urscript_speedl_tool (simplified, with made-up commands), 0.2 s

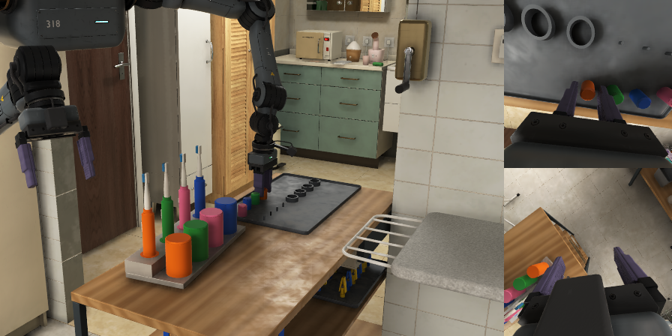R -338 325 1016, 25 89 -38, -80 -3 -60, 94. L 38 589 1711, 0 100 0, -47 0 -88, 38. Camera 619, 0 29 96, 100 -1 0

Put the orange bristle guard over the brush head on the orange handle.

right: speedl(in_tool([0.000, 0.000, 0.000, 0.00, 0.00, 0.00]), a=5)
right: rq_move(0)
left: speedl(in_tool([0.001, 0.002, 0.001, 0.00, 0.00, 0.04]), a=5)
left: rq_move(193)
